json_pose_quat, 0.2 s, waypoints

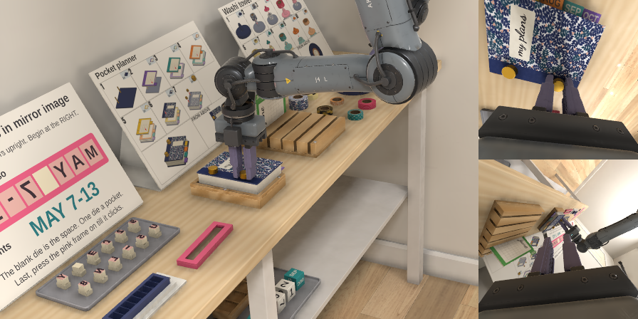R 143 -203 171, 18 90 -40, -77 39 50, 20. L 274 219 67, 0 0 -100, -100 -5 0, 20. Base. Camera -454 1442 770, 47 -77 -43, -87 -48 -9
{"right": {"position": [0.143, -0.203, 0.171], "rotation": [0.306, -0.321, 0.774, 0.452], "gripper": 0.020}, "left": {"position": [0.274, 0.219, 0.067], "rotation": [0.000, -0.725, 0.688, 0.000], "gripper": 0.020}, "base": [0.000, 0.000, 0.000]}

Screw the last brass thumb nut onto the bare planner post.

{"left": {"position": [0.273, 0.218, 0.066], "rotation": [0.000, -0.525, 0.851, 0.000], "gripper": 0.000}}
